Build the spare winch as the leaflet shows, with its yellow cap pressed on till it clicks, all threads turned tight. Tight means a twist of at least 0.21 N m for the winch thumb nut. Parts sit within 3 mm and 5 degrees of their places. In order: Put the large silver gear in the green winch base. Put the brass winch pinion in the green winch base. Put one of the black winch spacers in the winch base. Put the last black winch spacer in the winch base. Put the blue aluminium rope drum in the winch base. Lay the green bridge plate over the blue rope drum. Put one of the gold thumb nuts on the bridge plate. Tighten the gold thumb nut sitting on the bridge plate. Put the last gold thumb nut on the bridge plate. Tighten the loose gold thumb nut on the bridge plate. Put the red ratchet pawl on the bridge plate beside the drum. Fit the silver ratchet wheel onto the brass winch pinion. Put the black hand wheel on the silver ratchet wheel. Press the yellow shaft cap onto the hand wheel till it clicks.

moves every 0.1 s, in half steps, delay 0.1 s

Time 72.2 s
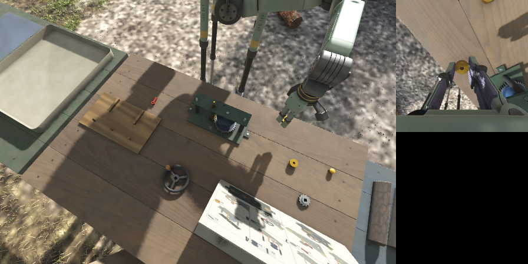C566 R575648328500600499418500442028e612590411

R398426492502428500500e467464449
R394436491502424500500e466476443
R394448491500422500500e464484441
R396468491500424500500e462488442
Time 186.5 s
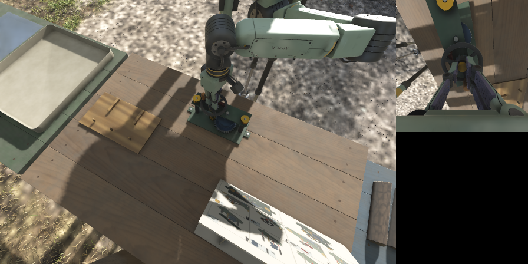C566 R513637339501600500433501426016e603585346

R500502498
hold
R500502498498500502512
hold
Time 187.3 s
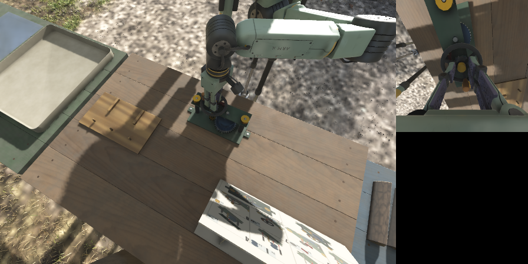C566 R513637339500600500433500426028e603585346

R500470500e496494501
R500460500
R500462502
R500476500
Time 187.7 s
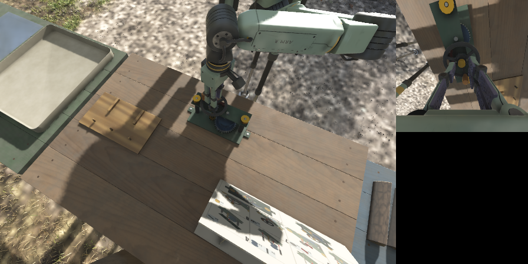C566 R513630339500600500433499426028e602582347

hold
hold
hold
R500488500496508499540
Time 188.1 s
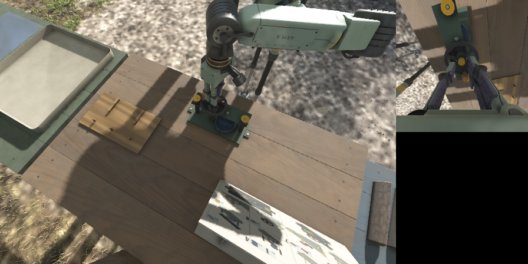C566 R513629339500600500433500426028e602582347

R500474500491520496540
R500454500483538493540
R500436498475552489540
R500426498474558485540
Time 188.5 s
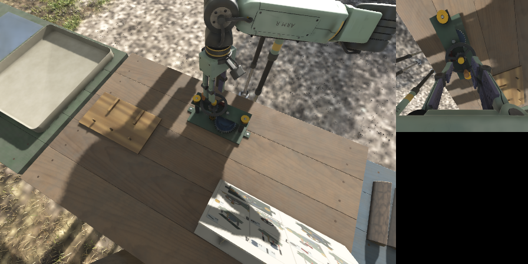C566 R513622339502600490419496441043e601579348

R500430498475554481540e476470508
R498446498480542484540
R500464498488528490535
R500484500495512495500
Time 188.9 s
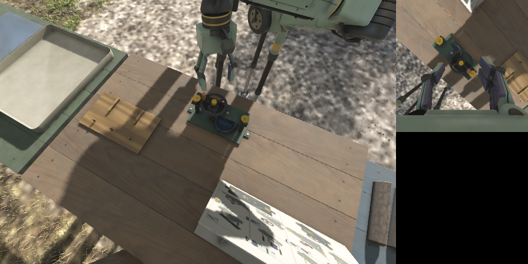C566 R513609338506596473404499473078e597573350

R500496500498504498500
hold
hold
hold
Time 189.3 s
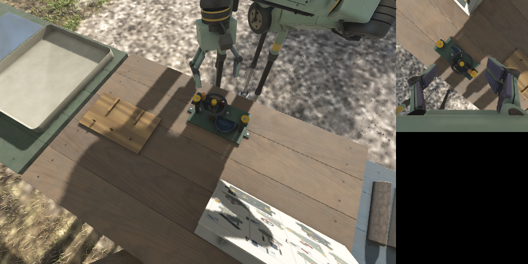C566 R513607338507596471403500477100e596572350

hold
hold
hold
hold
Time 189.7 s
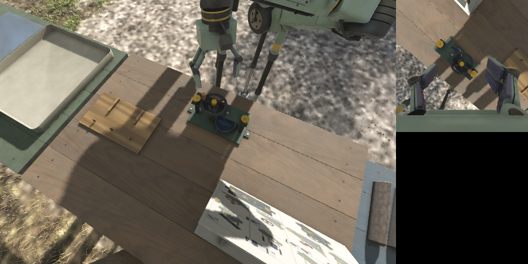C566 R513607338507596471403500477100e596572350

hold
hold
hold
hold
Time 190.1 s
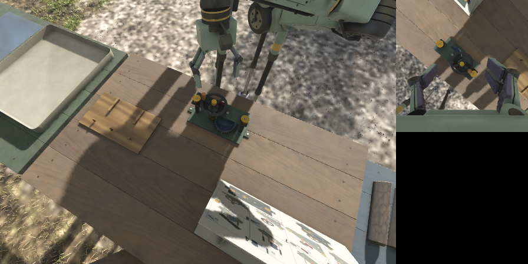C566 R513607338507596471403500477100e596572350

done
